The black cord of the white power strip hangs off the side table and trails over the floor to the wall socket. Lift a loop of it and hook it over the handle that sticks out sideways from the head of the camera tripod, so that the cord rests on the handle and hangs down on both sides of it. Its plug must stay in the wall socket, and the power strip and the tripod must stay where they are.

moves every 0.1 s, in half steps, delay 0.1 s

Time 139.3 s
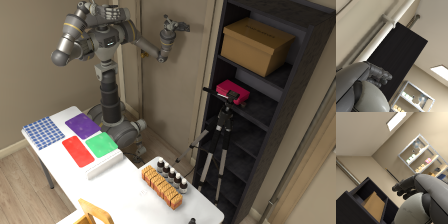C541 R439651631597500526526490404081t513490603i518589604m503590605r489590602l476588586e362707592 L529698677490496401408537508081t513510603i518411604m503411605r489410602l476412586e502786740

hold
R502508496498500502500t500503501i500497501m500496500r500496500l500497501 L497512492502500500500t500497501i500503501m500504500r500504500l500503501
R505518488494498506500t500507501i500493501m500493500r500493500l500495503 L491532479506500502500t500493501i500507501m500507500r500507500l500505503
R508530478489496509500t500510501i500490501m500490500r500490500l500493504 L486554465510500505500t500490501i500510501m500510500r500510500l500507504
R512540471485496513500t500511500i500489500m500489500r500490500l500494503 L481570455512502507500t500489500i500511500m500511500r500511500l500506503
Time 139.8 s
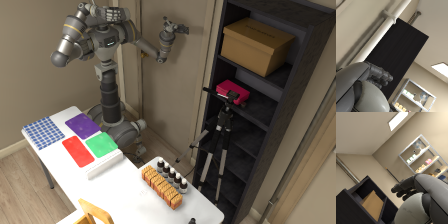C541 R440655629596505528528487405073t513496605i518582606m503583605r490583602l476583588e360710591 L527705673490500401407535509073t513504605i518418606m503417605r489417602l476417588e499789740

R514544467483496515500t500510500i500490500m500489500r500490500l501494503 L480580448514502507500t500489500i500510500m500511500r500511500l500506503
R514546469483496515500t500513501i500494501m500496500r500494500l501495502 L480582448514502507500t500489500i500510500m500511500r500511500l500507502
R514546469485496515500t500501500i500500499r500499500l500501500 L480584448514502507500i500504500m500503500r500506500l500508502
R514546469485496515500t500501500i500499500m500498500r500498500l500499500 L480584448514502507500t501477497i500512499m500506499r500504500l500507501
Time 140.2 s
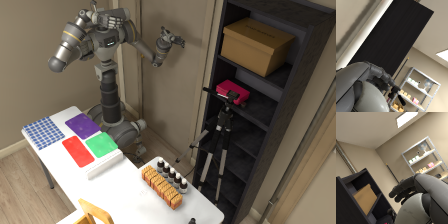C541 R443665622594519529533479408053t513508605i518573606m503575605r490574602l477577591e355718590 L523723661488509401405529514049t513491605i518430606m503429605r490430602l477426592e489798738

R514546467483496515500t501513498i500494499m500495499l500497501 L480582448514502505500t500499500i500501500m500502500l500503500
R514546467483496515500t500499500i500499500m500499500r500499500l500498501 L482582449514504505500t500493499i500505500m500504500l500502500
R514544469485496515500t500507500i500496500m500497500l500499500 L481584451512506505500t499509500i500497500m500500501
R514544469485494515500t499493500i500503500m500501500 L481586451512506505500t500506500i500498500
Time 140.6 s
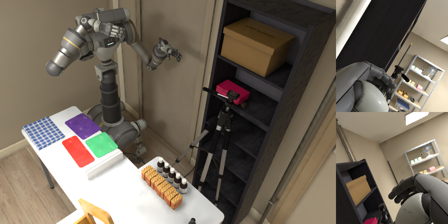C541 R446675616590532529538472412047t513512605i518570605m503572605r490573602l477574592e352722589 L519739651485517403405524519037t513483604i518435605m503432605r490431602l477430592e482803737

R516546469485494517500i500502500 L483586451512506503500m500499500
R516546469485496517500m500501500 L483586451512506503500
R516546467485496515500t500497500 L483584453512506505500
R516546467485494515500 L481584453512506505500
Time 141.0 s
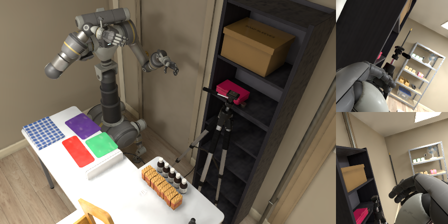C541 R449685609584546527545467417052t512508604i518572605m503572605r490573602l477574592e349727589 L515759640480525405405519525045t513489604i518432605m503432605r490431602l477430592e474808737

R516546467485494517500 L483586451512508503500
R518546467485494517500 L483586451512508503500
R520546467487494517500 L485586453512508503500
R518544467487494517500 L483586451512508503500
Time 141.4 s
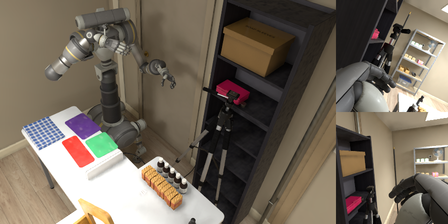C541 R453696601576559525553464423053t512506605i518572605m503572605r490573602l477574592e348730589 L510778630474533409406514532045t513489604i518432605m503432605r490431602l477430592e469811736

R520546467487494517500 L483584451510508505500
R520546467487494517500 L483584451510510505500
R522544466489494517500 L485586451512510503500
R524542466491494517500 L485586453514508503500
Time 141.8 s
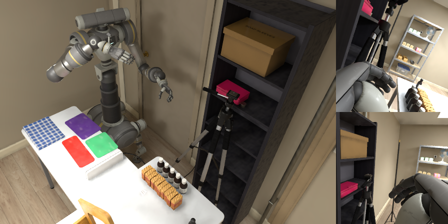C541 R457707594566571522562464430053t512506605i518572605m503572605r490573602l477574592e350732589 L507797619467539414409509540045t513489604i518432605m503432605r490431602l477430592e467811732

R524542466491492519500 L485584451514508503500
R525544464491492519500 L485584451512508503500
R525542464493492520500 L485584453512508503500
R524540466493494520500 L485582453512508503500e528482468
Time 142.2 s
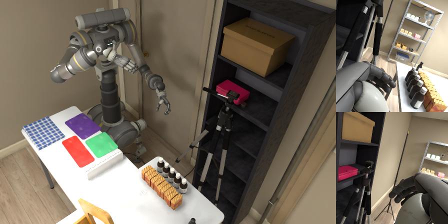C541 R462717586554582521571469436053t512506605i518572605m503572605r490573602l477574592e355733588 L503817608460546421411503546045t513489604i518432605m503432605r490431602l477430592e467810726

R522534471493494518500 L487570457512508503500e536478470
R520528475495496514500 L492560467510506503500e522484469
R511518485495498508500 L493538479506504502500
R502508494498498504500 L497514492
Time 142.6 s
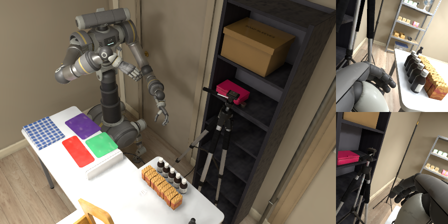C541 R466724580543588519576476440053t512506605i518572605m503572605r490573602l477574592e362733588 L500832600455551427414497551045t513489604i518432605m503432605r490431602l477430592e473806718

R500500500
hold
hold
R500502498 L500502500
R500506500e498504500 L498508500e494508500
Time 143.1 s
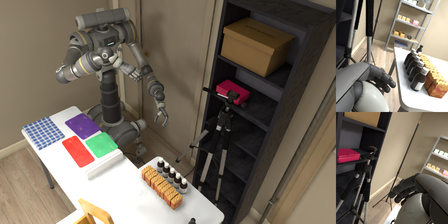C541 R467724579542589519577476441053t512506605i518572605m503572605r490573602l477574592e363733588 L500833599455552427414497551045t513489604i518432605m503432605r490431602l477430592e473806717

R500516500e498514500 L498516500e492520497
R500524500e500526498 L500524500e494528498
R500530498e502534496 L502530500e496536498
R502538498e504542494 L500538500e496544498
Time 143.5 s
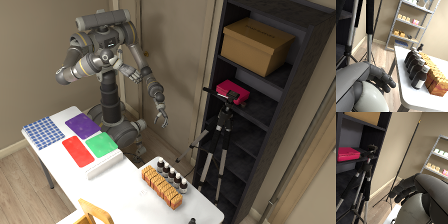C541 R466728579542589519577476441053t512506605i518572605m503572605r490573602l477574592e362737588 L500836599455552427414497551045t513489604i518432605m503432605r490431602l477430592e472810717

R502544498e503548492 L498546500e494548498
R502550498e501550492 L500550500e496548498
R502552498502500500500e501550490 L500550500502500500500e496548498
R502550498e503548488 L500550500e496550498
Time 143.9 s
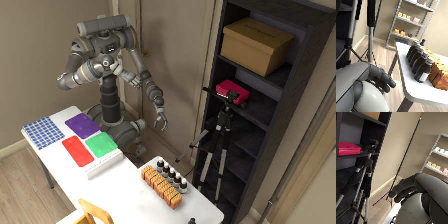C541 R467738579542589519577476441053t512506605i518572605m503572605r490573602l477574592e363747586 L500846599455552427414497551045t513489604i518432605m503432605r490431602l477430592e471820717

R502546498e503548488 L500548500e498550500
R500540498500500502500e505544486 L500542500e498550502
R500540498e505544484 L500540500500500502500e498550500
R502544498e505548484 L500544502e498552500
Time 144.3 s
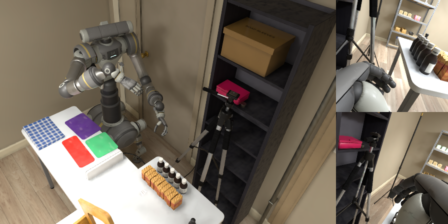C541 R467748578541589519577477441053t512506605i518572605m503572605r490573602l477574592e364757583 L500857599455552428414496551045t513489604i518432605m503432605r490431602l477430592e471831716

R502546498502500500500e505550482 L498546500e498552500
R502542498e507548482 L498542500e498552500
R502542500e505546480 L500542500e498550500
R500540500e505546480 L500542500502500500500e498550500
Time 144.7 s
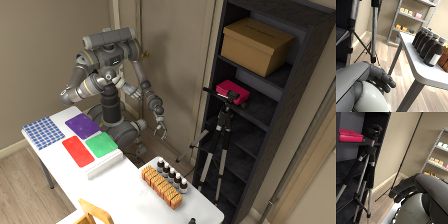C541 R468758578541589520577478440053t512506605i518572605m503572605r490573602l477574592e365768579 L499867599454552428414495551045t513489604i518432605m503432605r490431602l477430592e470842716

R500540498e508546478 L500540500e498550500
R502540498e510546479 L500538500e498550500
R502542500e510548479 L500542500e498550500
R500542500502500502500e510548477 L500542500e498550500
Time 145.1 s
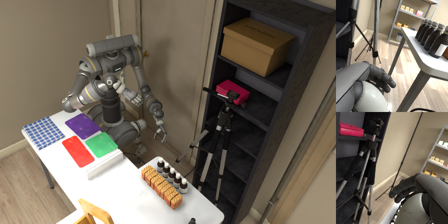C541 R468768578541589520577478441053t512506605i518572605m503572605r490573602l477574592e366779575 L499876600454553428414495551045t513489604i518432605m503432605r490431602l477430592e470854716

R500540498e512546477 L498540500e498550500
R502540498e510548477 L500540500500500502500e498548500
R500540500e510548477 L500540500e498546500
R500538500e510546477 L500538500e498546500
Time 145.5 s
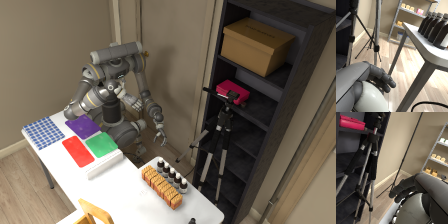C541 R468777577540589521577479440053t512506605i518572605m503572605r490573602l477574592e369789570 L499886600454553428414494551045t513489604i518432605m503432605r490431602l477430592e469865716

R500540500e510546477 L500538500e496546500
R500538500e512546477 L500538500e496546500
R500538502e512546477 L500538500e498544500
R498538502e512546477 L500538500e498544500
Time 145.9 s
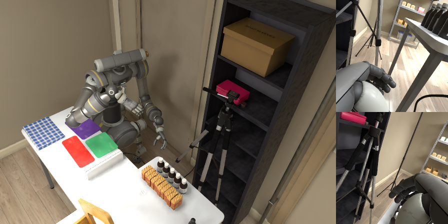C541 R468786577540589521577479440053t512506605i518572605m503572605r490573602l477574592e371800565 L499894600454552428414494551045t513489604i518432605m503432605r490431602l477430592e469875716

R498536502e514546477 L500538500e496544500
R500538500e514548477 L500538500e496544500
R500536502e516546477 L500536500e496542500
R498536504498500500500e514544479 L500536500498500498500e496542500
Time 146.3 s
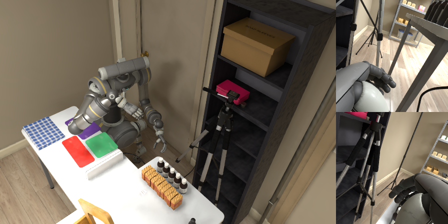C541 R468794578540589521577479440053t512506605i518572605m503572605r490573602l477574592e374810559 L499903600454553428414494551045t513489604i518432605m503432605r490431602l477430592e468885716

R498536502e514544479 L500536498e496540500
R498536502e513546481 L500534498e496540498
R498534502500500498500e513544481 L500534500e496538498
R498532502e515542481 L500534500e496538498
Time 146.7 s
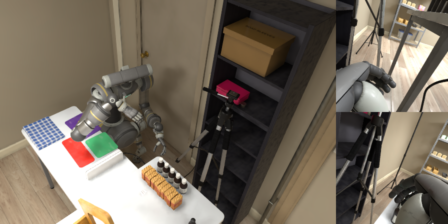C541 R467802578541589520577478440053t512506605i518572605m503572605r490573602l477574592e377820555 L499911600454552428414495551045t513489604i518432605m503432605r490431602l477430592e467894715

R498530504e519538481 L502528498498500498500e498538498
R498522504498498500500e521534481 L502522498e496538496
R498516502e517526487 L502516498e496526496
R498508502500500498500e509516493 L502508498498500500500e498514498
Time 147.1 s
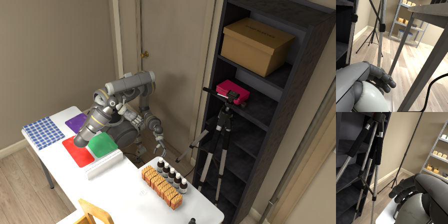C541 R467809579541589519577477441053t512506605i518572605m503572605r490573602l477574592e381828551 L500917600455552428414496551045t513489604i518432605m503432605r490431602l477430592e466902715

R498502504 L500500500
R500502502500500500500
L500502500500500500500
hold
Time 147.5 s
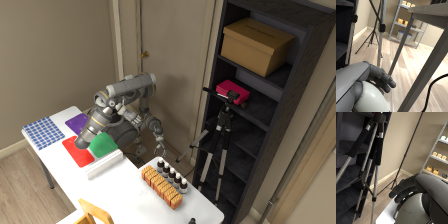C541 R466809579542589519577476441053t512506605i518572605m503572605r490573602l477574592e382830550 L500917599455552427414497551045t513489604i518432605m503432605r490431602l477430592e466904714

hold
L499520482500504494500e530502496
L499538464503510488500e563506490
L498556446503514480500e586506476
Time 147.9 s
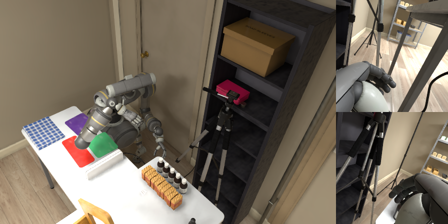C541 R466809579542589519577476441053t512506605i518572605m503572605r490573602l477574592e382830550 L500920596455553428415500553045t513489604i518432605m503432605r490431602l477430592e469904714

L499568434504518476500e585504456
L499572430504518476500e567500439
L499570432502518476500e549498431
L496562440502516478500e537496434
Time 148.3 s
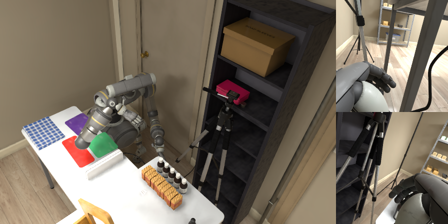C541 R467809579542589519577476441053t512506605i518572605m503572605r490573602l477574592e382830550 L499935582456563436424512564045t513489604i518432605m503432605r490431602l477430592e486905704

L498552450503514482500e528496442
L499538462503510486500e521496453
L498528474503508490500e515496465
L499514486e507496480
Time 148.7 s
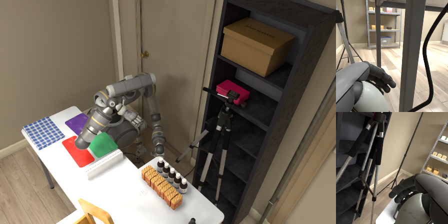C541 R467810579542589519577476441053t512506605i518572605m503572605r490573602l477574592e382830550 L499946572459569441433521571045t513489604i518432605m503432605r490431602l477430592e493904692

Le502498494
hold
hold
L495512492t500498500i500502500m500502500r500502500l500501500
L487522483t500495500i500505500m500505500r500505500l500504500
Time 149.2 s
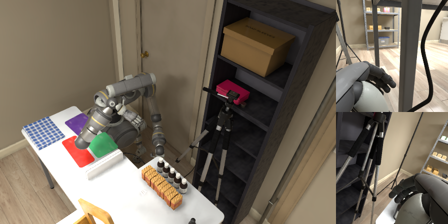C541 R467810579542589519577476441053t512506605i518572605m503572605r490573602l477574592e382830550 L499947571459570442434521572045t513489604i518432605m503432605r490431602l477430592e494903689

L480532475m500505500r500505500l500504500
R500500500 L478536470t500495500i500505500m500505500r500505500l500504500
L480534471498500498500t500496500i500505500m500505500r500505500l500504500
L484530475i500505500m500505500r500505500l500504500
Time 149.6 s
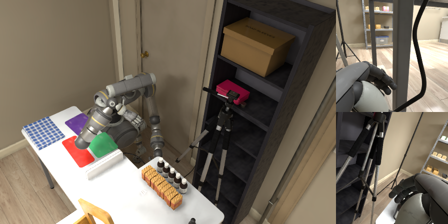C541 R467810579542589519577476441053t512506605i518572605m503572605r490573602l477574592e382830550 L495953566459570442434521572035t513485604i518437605m504437605r490436602l477434592e491903682

L487522481500500500500t500497500i500506500m500505500r500505500l500505500
L491516487t500497500i500506500m500505500r500505500l500505500
Lt500496500i500506500m500505500r500505500l500505500
L498502498i500506500m500505500r500505500l500505500
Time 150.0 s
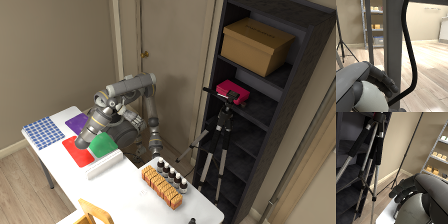C541 R467809579542589519577476441053t512506605i518572605m503572605r490573602l477574592e382830550 L492958561459570441434522572025t513481604i518444606m504443605r490443602l477440592e489902675

Lt500496500i500506500m500505500r500505500l500505500
Lt500496500i500506500m500505500r500505500l500505500
Lt500496500i500506500m500505500r500505500l500506500
Lt499496500i500506500m500505500r500505500l500506500
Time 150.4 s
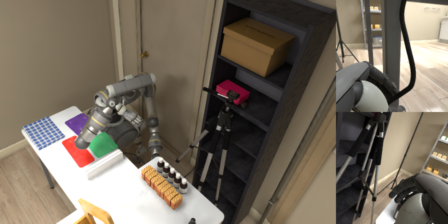C541 R467810579542589519577476441053t512506605i518572605m503572605r490573602l477574592e382830550 L492958561459570441434522572014t513477604i518451606m504449605r490449602l477446592e488902675

Lt499496500i500506500m500505500r500505500l500506500
L502498502t500495500m500505500r500505500l500506500
L513484511498498494500t500495500i500506498m500506500r500505500l500506500
L526466524497496488500t500495500m500506500r500506500l500506500
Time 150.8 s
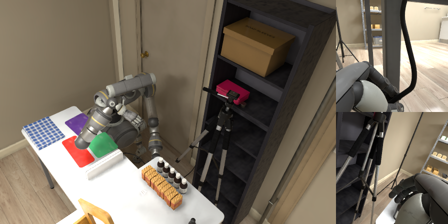C541 R467810579542589519577476441053t512506605i518572605m503572605r490573602l477574592e382830550 L492958561459570441434522572003t512472604i518458605m504455606r490455602l477453592e489902675

L541446537495494482500t500494500m500506500r500506500l500505500
L551434544492492475500t500495499i500503499m500501499r500505499
L557430546492492473500t501487496i499507497m500503498
L557428546492492475500t502480492i498511495m500504497
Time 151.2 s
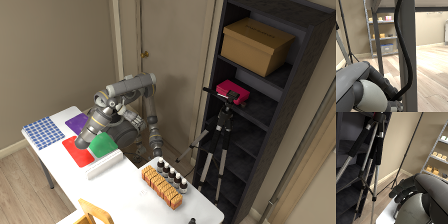C541 R467810579542589519577476441053t512506605i518572605m503572605r490573602l477574592e382830550 L501947568472572437435534568000t512471605i518459605m504461606r489459603l477459592e485905686

L555428546492492475500t502479492i498512495
L553428546492492473500
L551424544492490473500
R504502500 L547422543492490473500t503483493
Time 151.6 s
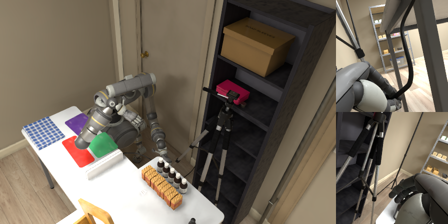C541 R467810579542589519577476441053t512506605i518572605m503572605r490573602l477574592e382830550 L514931578490572431439550561000t511466604i516459605m503462604r489461603l477460592e484905698

R520506505498502504500 L539420541496490472500
R541512511497506508500 L534418536502490470500
R565518515497510510500 L530416534504490468500e495498518
R581522520497510512500 L524414534506488466500e497498514
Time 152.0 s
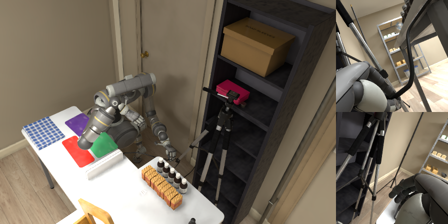C541 R471811580540590517576478440053t512506605i518572605m503572605r490573602l477574592e389829548 L524913588511570430447564556000t511466604i515459605m503463604r489461602l477460592e481905705

R589524522497510514500e604470497 L522412532506488466500
R589524522497512514500r500499500e594460505 L520412529506488468500e512498507
R587524520497512514500e584454510 L516414527504486468500e518496505
R587524522497510514500e581452518 L514416525504486468500
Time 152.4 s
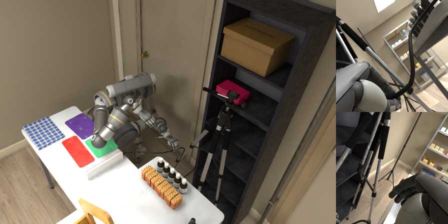C541 R490816585532594512573484434053t512506605i518572605m503572605r490573602l477574592e411823548 L530894595535568435459573555000t511466604i515459605m503463604r489461602l477460592e482905708

R587526520497510514500e581454522 L513422521504484468500e519498493
R587526520495512514500e580458528 L511426517504482468500e517500487
R579534520495510512500e576478529 L509426517502482468500
R569546519497508510500 L509428515502484470500
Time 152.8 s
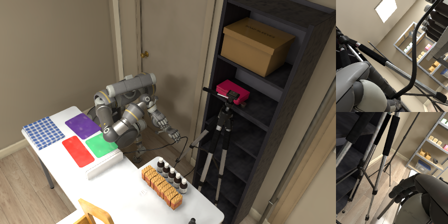C541 R509822589521597507569490428053t512506605i518572605m503572605r490572602l477574592e429813552 L534876600558558443472580553000t511466604i515459605m503463604r489462602l477460592e486904706

R547556511500506506500 L507438511502486474500e517500481
R524556506 L505450510502488478500e521496485
R510546503 L503460508501490484500e521496489
R506534502 L504472506503492488500e521496491
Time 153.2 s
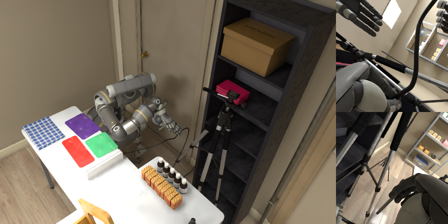C541 R520833592516598505566493425053t512506605i518572605m503572605r490572602l477574592e439816556 L536862603575545451482584551000t511466604i515459605m503463604r489462602l477460592e489905702

R502518502 L504486504
L502496502500500498500
L500498500
R500500500
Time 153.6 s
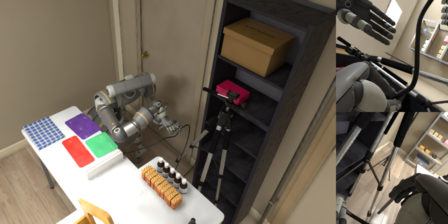C541 R520838592517598505566493425053t512506605i518572605m503572605r490572602l477574592e439818556 L536858604579542454485584552000t511466604i515459605m503463604r489462602l477460592e492904701

hold
hold
hold
hold
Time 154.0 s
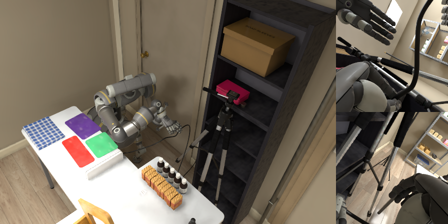C541 R520838592517598505566493425053t512506605i518572605m503572605r490572602l477574592e439819556 L536858604578542454485584552000t511466604i515459605m503463604r489462602l477460592e492904701

hold
hold
hold
hold
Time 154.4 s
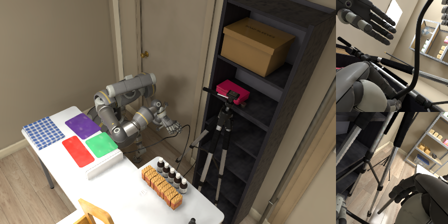C541 R520838592517598505566493425053t512506605i518572605m503572605r490572602l477574592e439819556 L536858604578542454485584552000t511466604i515459605m503463604r489462602l477460592e492904701

hold
hold
hold
R502502500500500502500
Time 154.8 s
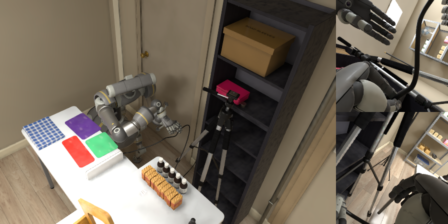C541 R520838592517598505566493425053t512506605i518572605m503572605r490572602l477574592e439818556 L536858604578542454485584552000t511466604i515459605m503463604r489462602l477460592e492904701

R508514501502504506500t500503500i500496500m500496500r500496500l500496500
R514530501503510510500t500505500i500495500m500495500r500495500l500495500
R518550503503512514500i500495500m500495500r500495500l500495500
R516562503503512514500t500504500i500495500m500495500r500495500l500496500
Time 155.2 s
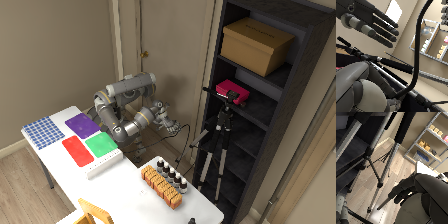C541 R522841592513599506563497423048t512509605i518569605m503569605r490569602l477570592e442819558 L536858604578542454485584552000t511466604i515459605m503463604r489462602l477460592e492904701

R512562503501508508500t500504500i500495500m500495500r500495500l500495500
R506556502t500504500i500495500m500495500r500495500
R502544502t500504500i500495500m500495500r500495500l500496500
R502530502t500504500i500495500m500495500r500495500l500495500
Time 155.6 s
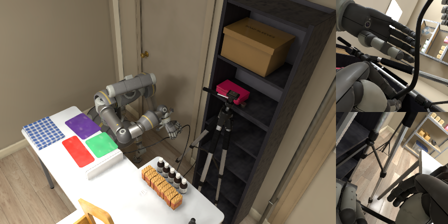C541 R524855593506600507559502419037t512513605i518563605m503563605r490563602l477565592e446825560 L536858604578542454485584552000t511466604i515459605m503463604r489462602l477460592e492904701

R502516502t500505500i500495500m500495500r500495500
Rt500505500i500495500m500495500r500495500l500495500
Rt500505500i500495500m500495500r500495500l500495500
Rt500505500i500495500m500495500r500495500l500495500
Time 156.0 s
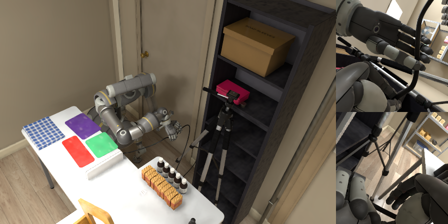C541 R525859593507600507559502419025t513519605i518556605m503556605r490556602l477559592e446827560 L536858604578542454485584552000t511466604i515459605m503463604r489462602l477460592e492904701

Rt500505500i500495500m500495500r500495500l500495500
Rt500505500i500495500m500495500r500495500l500495500
Rt500505500i500495500m500495500r500495500l500495500
Rt500505500i500494500m500495500r500495500l500495500
